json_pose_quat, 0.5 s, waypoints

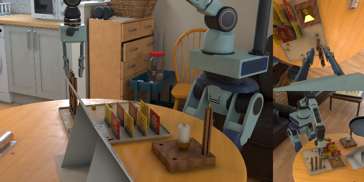R 620 -236 197, -1 0 -100, 93 -38 -1, 36. Base. Camera 1332 952 535, -63 -72 -29, -76 65 2
{"arm": {"position": [0.620, -0.236, 0.197], "rotation": [0.002, -0.829, -0.559, 0.002], "gripper": 0.036}, "base": [0.000, 0.000, 0.000]}

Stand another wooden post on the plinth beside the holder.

{"arm": {"position": [0.621, -0.236, 0.170], "rotation": [0.001, -0.829, -0.559, 0.001]}}
